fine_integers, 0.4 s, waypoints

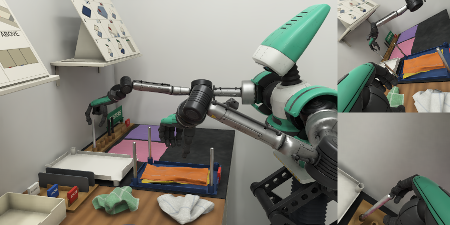R 827 -260 146, 19 -6 -98, 94 -26 20, 31, tips 15 24 125, 24 70 126, 6 70 126, -10 41 66, -21 39 60. L 504 297 229, 6 -25 -97, -28 93 -25, 41, tips 15 -19 124, 21 -75 125, 4 -75 125, -13 -75 122, -28 -77 110. Base. Camera 582 1177 556, -5 -97 -25, -100 5 0
82736,-26040,14616,23677,17984,1798,3111,1499,2383,12460,2398,7011,12576,648,6977,12569,-1004,4077,6552,-2116,3926,5950,50397,29750,22853,-4424,30606,-3994,4117,1534,-1858,12432,2095,-7464,12532,408,-7487,12540,-1268,-7548,12188,-2756,-7725,10964,0,0,0

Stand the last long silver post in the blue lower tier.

83443,-23968,13281,23666,17968,1794,3107,1514,2381,12461,2395,7015,12574,645,6932,12570,-1009,4069,6532,-2087,3931,5961,50394,29760,22869,-4424,30605,-4000,4140,1502,-1881,12434,2091,-7413,12529,411,-7494,12536,-1264,-7490,12185,-2760,-7704,10963,1,-1,0
